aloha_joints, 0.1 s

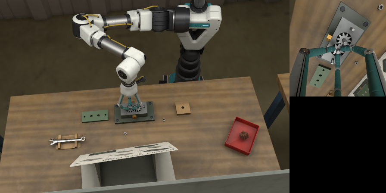R joints 131 73 -110 130 102 -93 49, 479 -335 62, 5 -2 -100, 99 11 5, 17, tips 0 -16 199, 13 7 199, -13 7 199. Torso joints 247. Base. Camera 1268 -207 1423, -53 -4 -85, -4 100 -2
[2.286, 1.281, -1.912, 2.274, 1.776, -1.624, 0.863, 0.10, 0.000, -0.016, 0.199, 0.013, 0.007, 0.199, -0.013, 0.007, 0.199, 0.247, 0.000, 0.000, 0.000]

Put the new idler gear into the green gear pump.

[2.294, 1.279, -1.905, 2.270, 1.787, -1.633, 0.862, 0.10, 0.000, -0.015, 0.199, 0.012, 0.007, 0.198, -0.012, 0.007, 0.199, 0.247, 0.000, 0.000, 0.000]
